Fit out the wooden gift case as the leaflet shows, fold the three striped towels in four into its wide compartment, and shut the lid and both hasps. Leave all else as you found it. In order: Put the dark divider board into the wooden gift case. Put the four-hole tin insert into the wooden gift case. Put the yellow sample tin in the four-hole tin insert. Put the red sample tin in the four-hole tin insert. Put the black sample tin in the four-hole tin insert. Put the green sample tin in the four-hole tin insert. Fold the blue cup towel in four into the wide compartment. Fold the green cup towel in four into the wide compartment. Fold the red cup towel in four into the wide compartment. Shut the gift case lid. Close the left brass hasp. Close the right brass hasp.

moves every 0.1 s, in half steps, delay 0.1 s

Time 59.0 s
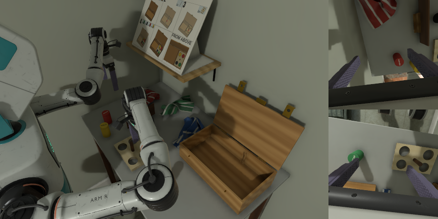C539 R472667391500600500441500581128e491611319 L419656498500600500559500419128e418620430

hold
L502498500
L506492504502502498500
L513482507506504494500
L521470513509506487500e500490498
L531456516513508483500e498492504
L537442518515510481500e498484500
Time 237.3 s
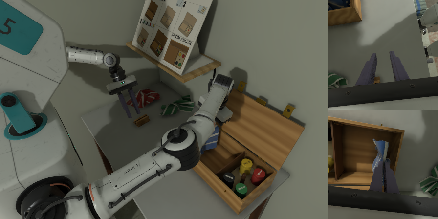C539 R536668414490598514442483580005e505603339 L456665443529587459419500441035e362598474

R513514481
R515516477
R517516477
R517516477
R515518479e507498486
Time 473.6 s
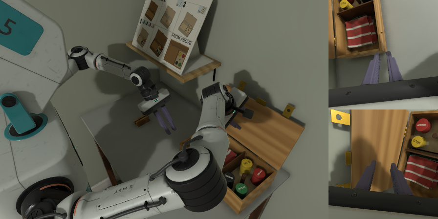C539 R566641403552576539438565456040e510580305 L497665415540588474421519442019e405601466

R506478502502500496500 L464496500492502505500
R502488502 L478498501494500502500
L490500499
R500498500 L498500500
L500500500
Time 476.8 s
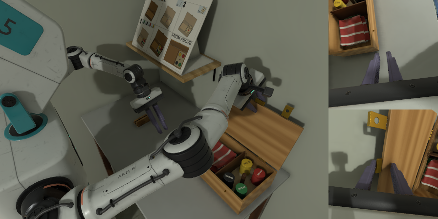C539 R582633414553576538439566456040e508585324 L490664415538587469420515442019e397602469

R475500482
R473500482
R473500482
R473500480498498502500
R470500478
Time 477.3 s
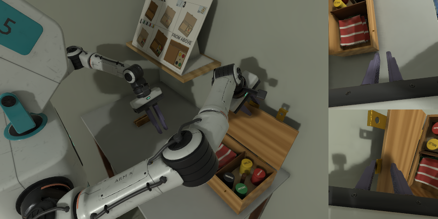C539 R575632409553576538438565455040e508580315 L490664415538587469420514442019e397602469

R468500478498498504500
R468502478
R468504478500498502500
R468506478500496500500
R468506478
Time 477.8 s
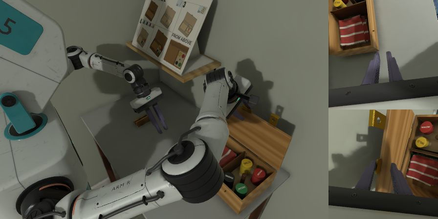C539 R566633403551577538438563454040e508577306 L490664415538587469420514442019e397602469

R468508478498498502500
R470510478498496504500
R470510478e494492474
R470510478498498502500
R471512480498496500500
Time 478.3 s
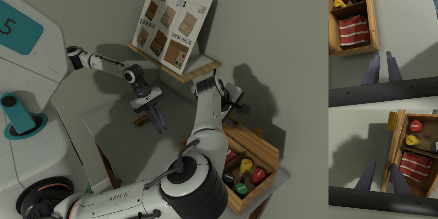C539 R558635397549578539439562452040e508576298 L490664415538587469420514442019e397602469

R471516480498496500500
R471516480500496502500
R473516480500496502500
R473518480498496502500
R473522482496496502500
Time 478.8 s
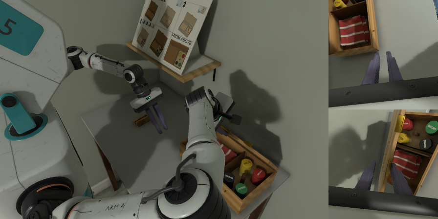C539 R550639391547579540440562449040e507576290 L490664415538587469420514442019e397602469

R475526486498496502500
R477528487498494502500
R477530489496494502500
R479532491498494504500
R479534491498494504500
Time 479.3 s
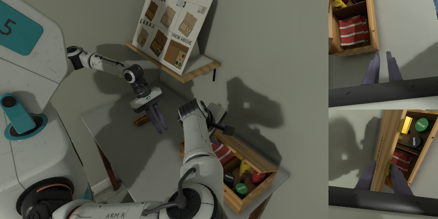C539 R543646387544580540442559445040e508578286 L490664415538587469420514442019e397602469

R481534489498494502500e509526489
R483532491
R487530491500496500500
R487530493
R489528493500498500500e506522494
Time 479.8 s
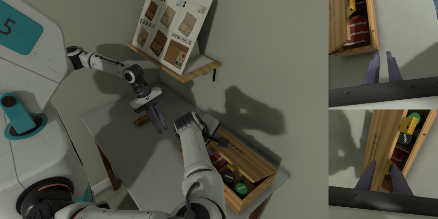C539 R538655384540582542443558441040e509584283 L490664415538587469420515442019e397602469

R492524495e508526493
R494516496500498500500e506520494
R498508498e502510498
Re500504500
hold
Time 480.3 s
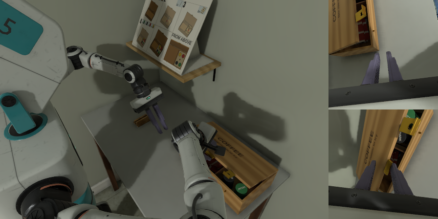C539 R536661383540582542444558441040e511589281 L490664415538587469420515442019e397602469

hold
R498506500
R496514498498498500500
R494522496498498502500
R494528494498498502500
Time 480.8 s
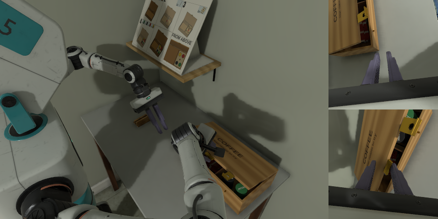C539 R535663382539582542444557440040e511589281 L490664415538587469420515442019e397602469

R494530494
R494530494
R496528496500498500500e506524498
R496526496e506528498
R498522498
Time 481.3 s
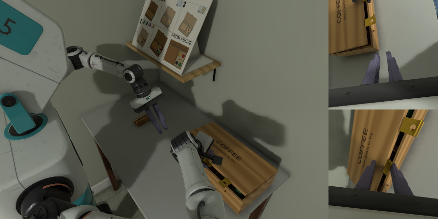C539 R533671381538583542444556439040e512594281 L490664415538587469420515442019e397602469

R498520498
R500518500
R500518500
R500516500
R500516500e502514504
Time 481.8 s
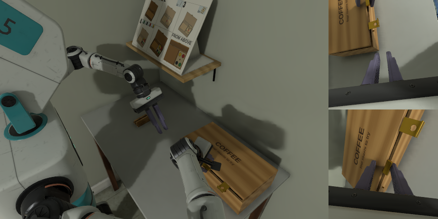C539 R533676380538583542445556439040e513598281 L490664415538587469420515442019e397602469

R500514500e502520502
R498510500e502518500
R498506498500500500500e502514496
R498506498e500504502
Re500500500
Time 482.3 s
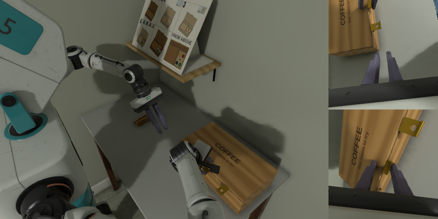C539 R532680380538583542444556439040e513602280 L490664415538587469420515442019e397602469

hold
hold
hold
R500496500 L502502496502500500482
R498492498 L505502492506500500500
R494488494 L509502487512500497500
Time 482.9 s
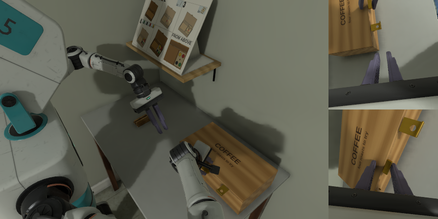C539 R532680380538583541444556439040e513602280 L490664415538587470420515442019e398602469

R491486491 L513502483514498495500
R491484489 L515502479516498493500
R491482487500500500460 L517502479518498493500
R495482482500502500500 L519504477520496493500
R498482474 L520504477522496493500e542470467
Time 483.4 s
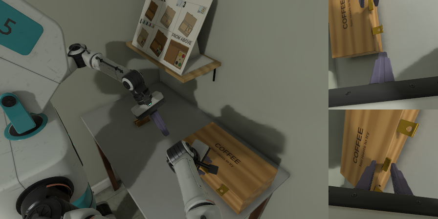C539 R530676377538583542445556439040e512601277 L494665410542589482422526444000e405598465

R502482464502502498500 L520506473524498492500
R507482455504504496500 L522506470526498492500
R511484451504504498500 L524506470526496492500
R513488451502504498500 L526506470525496490500
R515494453502506496500 L524512468525496490500
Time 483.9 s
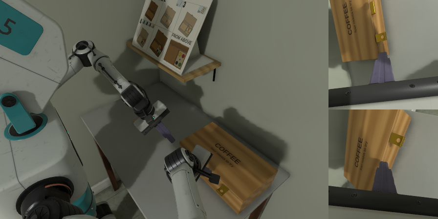C539 R531671367541581543444559442000e507602265 L500666403549587504426544449000e418591454

R519498453504506496500 L524514468528496492500
R521502453504504498500 L524512468526496492500
R519506457502504498500 L522510470523498490500
R514506469502504498500 L517510479518498493500e532496442
R509502481 L509506485512498495500e519496461
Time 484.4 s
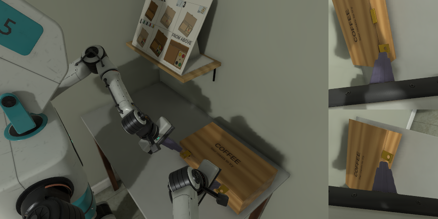C539 R537670354545578543443562446000e499607251 L507670394555579526432561460000e433590436

R505500490 L503502492506500498500
hold
hold
L500500500
R500502500
R500506500 L502506500
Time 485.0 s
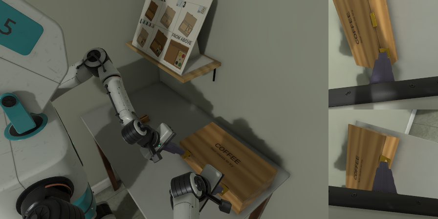C539 R538670351546578543443563447000e497608249 L508671392556577531433564463000e436589431

R500512502 L502512502
R500520502 L502518500
R500524500 L502522500
R500522500 L502522500
R500518500e502496504 L500520500
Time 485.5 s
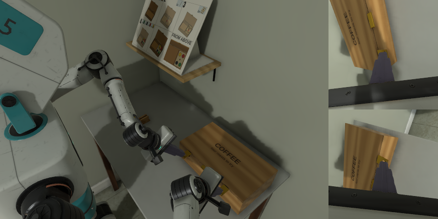C539 R538674352546578543443563447000e498609249 L509674392556577531433564463000e436592430

R500516500 L500518498
R500518500500500498500 L500518500
R502520502 L502520500
R502522502 L502522502
R504520502 L504522504
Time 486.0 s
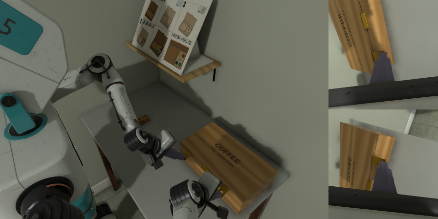C539 R538680352546577543443563447000e499609250 L509680392556577531433564463000e438595430

R504520504 L504520504
R506520506 L506518504
R508520505 L508518505
R508516505 L509516507
R508512505 L508514505
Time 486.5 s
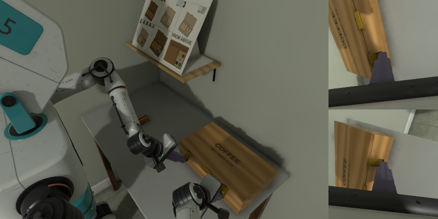C539 R540685353546578543443563447000e501610253 L510685393556577531433564463000e439599429

R508510505 L508510505
R506508506 L506508506
R506506504 L506506506
R506504504 L506504506
R506504504 L506504504
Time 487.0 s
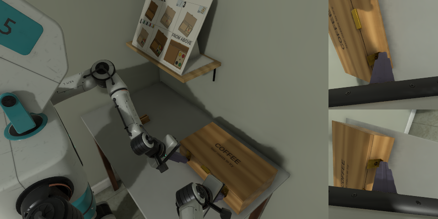C539 R542688354546578543443563447000e502610255 L512688395556577531433564463000e439601430

R506504506 L506504504
R506504504 L504504504
R504502502 L504504502
R504502502
hold
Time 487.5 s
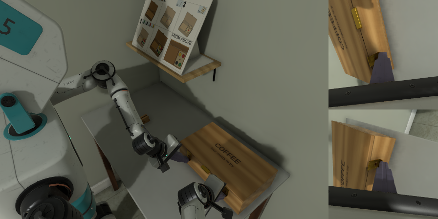C539 R543688355546578543443563447000e503610256 L514689395556577531433564463000e439602430

L502502504
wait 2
R500500498 L500500500e500494498
R496496496 L496496498e500488496
R491488493 L490488495
R487480489 L483480491
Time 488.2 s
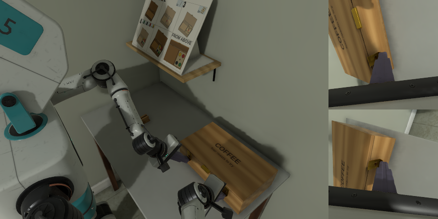C539 R543688355546578543443563447000e503610256 L513688395556577531433564463000e439600429

R483476487498500502500 L479476489500500502500
R483472485 L479474489498502504500
R481466483494500504500 L475466492497504508500
R481458481491498509500 L470458494495504512500
R479454481491496511500 L470454496493502514500
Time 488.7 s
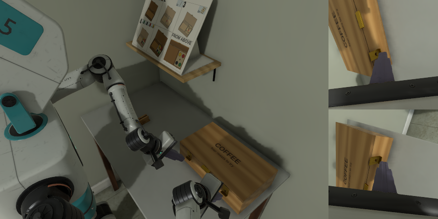C539 R538681351545579541442561446000e499609251 L508681393554579529430562463000e437595431

R477452481491496513540 L468452494493504514540
R479452479489498513540 L468450494493504514540
R479450479489498511540 L468450496493504514540
R479450479491498511540 L468452496495504514540e477468516
R479452479491498511540 L468450496495504512540
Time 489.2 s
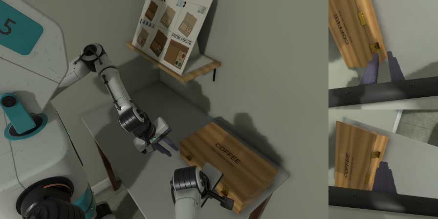C539 R532667345535587534438549439000e497607248 L499668391544587521422549462034e431587438

R481454479491498509540 L468452496495504512527
R481456483491498509540 L470458498495502512500
R487466487492498507500 L478468497497502510500
R493480490496500504500 L488478499498502506500
R496492494 L494490498498500502500
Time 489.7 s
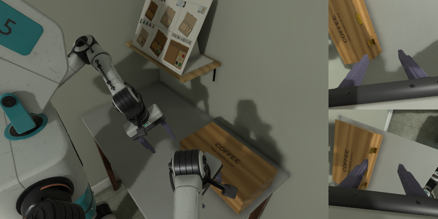C539 R527655340528592528436539434080e496604248 L491656390535592516416539463080e426581441

R498498498498500502500 L498498500
hold
R502500502500500500500
hold
R500500500
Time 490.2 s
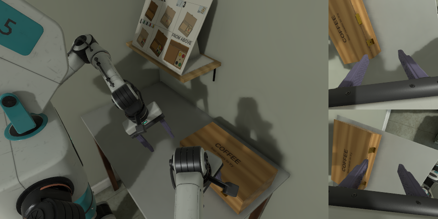C539 R526654340526593527435537433080e496604248 L490654390534593515415537462080e425580441

hold
hold
hold
hold
hold
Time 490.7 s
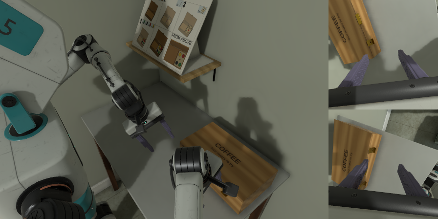C539 R526654340526593527435537434080e496604248 L490654390534593515415537462080e425580441

hold
hold
hold
hold
hold
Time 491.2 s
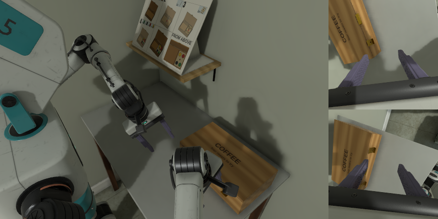C539 R526654340526593527435537434080e496604248 L490654390534593515415537462080e425580441

done
